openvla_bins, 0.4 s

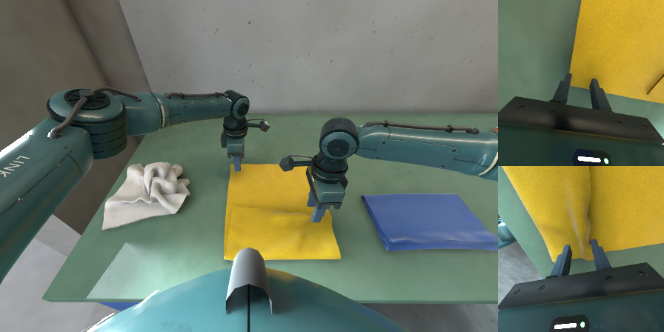R 163 110 487, 0 77 64, 1 -64 77, 37. L -37 -10 646, 0 71 71, 0 71 -71, 35. Base. Head 0 45. Camera 1286, 0 -71 -71

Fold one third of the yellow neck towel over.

130 113 139 142 128 128 90 128 128 128 128 128 128 81 128 128 128 128 128
